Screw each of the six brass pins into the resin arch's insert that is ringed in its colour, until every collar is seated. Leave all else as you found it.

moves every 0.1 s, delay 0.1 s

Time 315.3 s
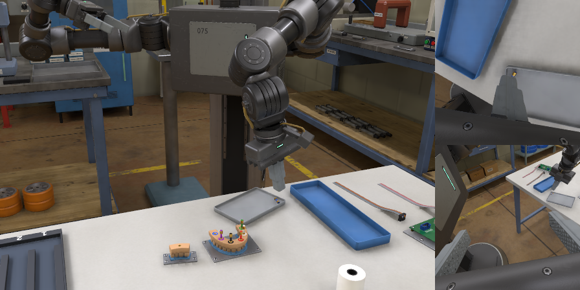C522 R435530553589542482484490402110e354546610 L535604465520597512419523446000e555511505

hold
L500501500
L500504501
L500508501
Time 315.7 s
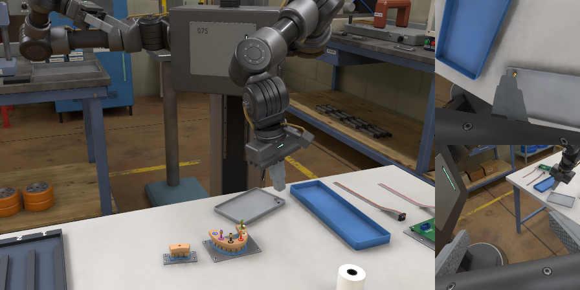C522 R435530553589542482485490402110e354546610 L535605465520597513419524446000e555511505

L501511501
L500512501501499499500
L500511501
L500509500
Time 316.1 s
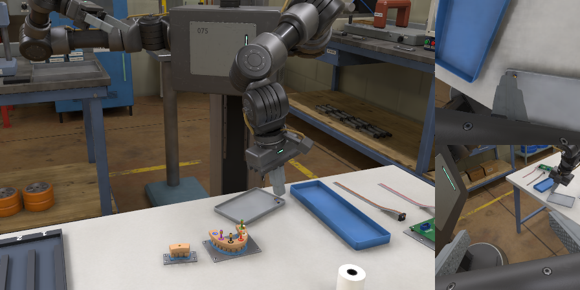C522 R435530553589542482484490402110e354546610 L535609465521597513420525446000e554514504

L500506500
L501505500
hold
L500501500
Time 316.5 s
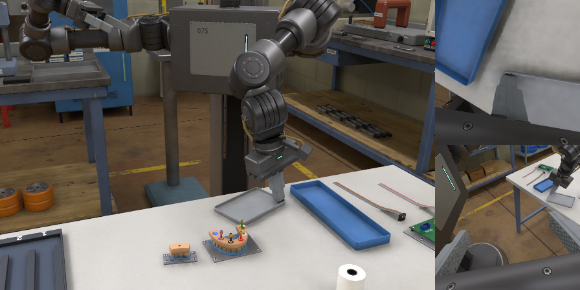C522 R435530553589542482484490402110e354546610 L535611465521597514420525445000e554515503

hold
hold
hold
L498501499
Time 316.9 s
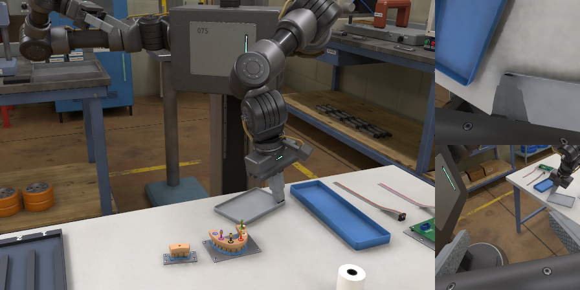C522 R435530553589542482485490402110e354546610 L535611465521597513420525445000e554515503

L496502499
L493502498
L492502498
L491502497
